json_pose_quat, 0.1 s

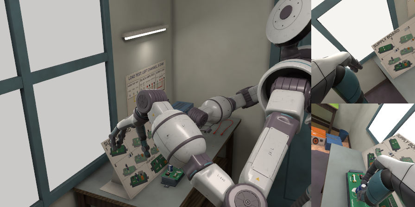R 569 101 86, 4 5 -100, 47 88 6, 8, tips 23 39 153, 24 77 155, 9 56 78. L 560 506 342, 0 0 -100, -100 0 0, 119, tips 21 14 152, 30 -130 154, 6 -130 154. Base. Camera -128 1399 905, 51 -80 -32, -85 -53 -3
{"right": {"position": [0.569, 0.101, 0.086], "rotation": [0.012, 0.243, 0.970, 0.030], "gripper": 0.008, "thumb": [0.023, 0.039, 0.153], "index": [0.024, 0.077, 0.155], "middle": [0.009, 0.056, 0.078]}, "left": {"position": [0.560, 0.506, 0.342], "rotation": [0.000, 0.707, -0.707, 0.000], "gripper": 0.119, "thumb": [0.021, 0.014, 0.152], "index": [0.030, -0.130, 0.154], "middle": [0.006, -0.130, 0.154]}, "base": [0.000, 0.000, 0.000]}

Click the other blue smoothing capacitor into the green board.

{"right": {"position": [0.568, 0.101, 0.085], "rotation": [0.012, 0.251, 0.967, 0.030], "gripper": 0.000, "thumb": [0.026, 0.061, 0.146], "index": [0.027, 0.055, 0.147]}}
